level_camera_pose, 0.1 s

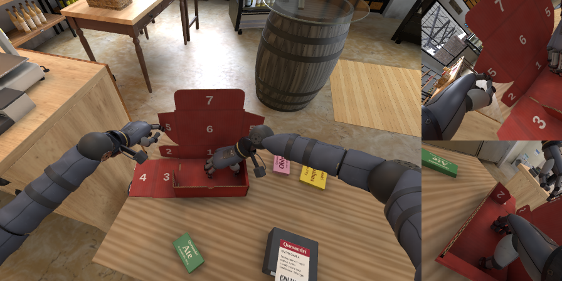R 43 664 363, -1 100 1, -100 -1 -5, 73, tips 16 2 124, 21 90 125, 4 89 124, -13 90 122, -27 91 108. L -200 553 419, 9 97 23, -35 25 -90, 0, tips 33 -79 95, 29 -109 122, 6 -40 64, -9 -38 59, -22 -37 54. Base. Head 0 52. Camera 1480, 0 79 62, 100 0 0
R511666341499600501400499495073t500500500i500500500m500500500r500500500l500500500 L450638355509597523465525410000t500500500i500500500m500500500r500500500l500500500 B500500500 E500500

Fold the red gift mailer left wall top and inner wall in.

R511669340498600500400498495057t498508501i500500501m500503501r500500499 L451640360509597523465525410000i500498499m500501501l500499500 E501500
